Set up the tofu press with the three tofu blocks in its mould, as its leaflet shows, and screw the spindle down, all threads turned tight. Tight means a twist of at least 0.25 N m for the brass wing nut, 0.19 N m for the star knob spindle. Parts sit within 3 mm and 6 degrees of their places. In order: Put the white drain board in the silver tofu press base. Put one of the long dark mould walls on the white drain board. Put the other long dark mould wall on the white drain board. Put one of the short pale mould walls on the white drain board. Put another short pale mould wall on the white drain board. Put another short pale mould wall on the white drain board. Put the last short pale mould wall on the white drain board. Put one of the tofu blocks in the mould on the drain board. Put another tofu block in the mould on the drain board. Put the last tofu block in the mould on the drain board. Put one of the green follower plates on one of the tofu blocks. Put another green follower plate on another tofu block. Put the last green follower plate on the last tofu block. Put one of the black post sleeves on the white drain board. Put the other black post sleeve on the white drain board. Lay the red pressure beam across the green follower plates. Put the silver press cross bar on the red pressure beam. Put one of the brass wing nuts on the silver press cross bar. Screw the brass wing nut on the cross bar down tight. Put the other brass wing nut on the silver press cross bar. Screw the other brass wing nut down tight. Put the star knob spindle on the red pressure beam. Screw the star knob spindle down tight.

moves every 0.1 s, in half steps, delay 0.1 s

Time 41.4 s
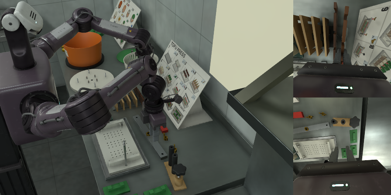C536 R502697464500600500535500406024e459619403 L493726592500600500594500533007e421636601

L492470397
L477480394
L466488391e507480480
L460492392e510476476
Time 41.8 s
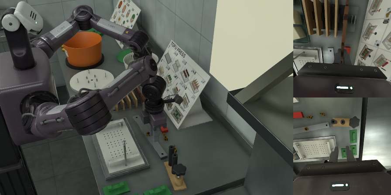C536 R502697464500600500535501406024e459619403 L489722569500600500594500533007e423631597

L459494395500498500500e514488476
L458494393e520496473
L460494392e523488463
L461492394e523478454
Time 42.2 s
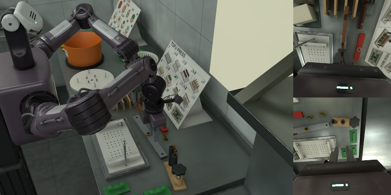C536 R502697464500600500535501406024e459619403 L481720545500600500594500534007e426628591

L458492393e526486452
L458494393e530498450
L457494396e529502448
L448496403e525502450
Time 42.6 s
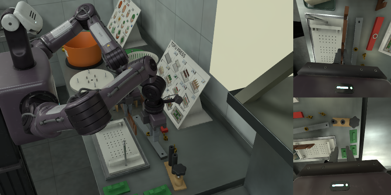C536 R502697464500600500535501406024e460619403 L472719521500600501594500534007e432626579

L437500414e522504456
L424512435e518510470
L416526454e515516481
L427534471
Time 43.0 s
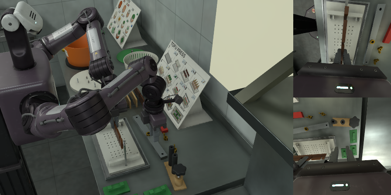C536 R502697464500600500535501406024e460619403 L456722505500600501594500534007e436627572

L446536484
L468532492
L486524499500498500500
L496516502
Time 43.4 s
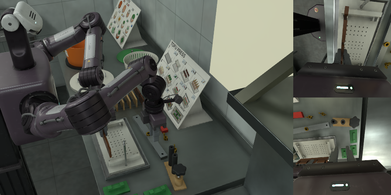C536 R502697464500600500535501406024e460619403 L448729503500600500594500535007e438632571

L496512502
L498506501
hold
hold
